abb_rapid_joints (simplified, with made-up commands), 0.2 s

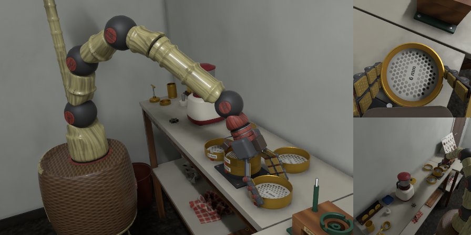R joints 41 19 36 71 -10 26 19, 603 -517 24, 30 -36 -88, -78 -63 -1, 118. Torso joints 98. Base. Camera 262 -1224 574, 12 92 -36, 98 -17 -10
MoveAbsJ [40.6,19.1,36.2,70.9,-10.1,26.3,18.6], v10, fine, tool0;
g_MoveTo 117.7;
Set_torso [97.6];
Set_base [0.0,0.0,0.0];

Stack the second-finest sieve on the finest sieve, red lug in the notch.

MoveAbsJ [40.7,18.4,35.4,70.9,-9.5,27.7,17.9], v20, fine, tool0;
g_MoveTo 105.0;
Set_base [0.0,0.2,0.0];
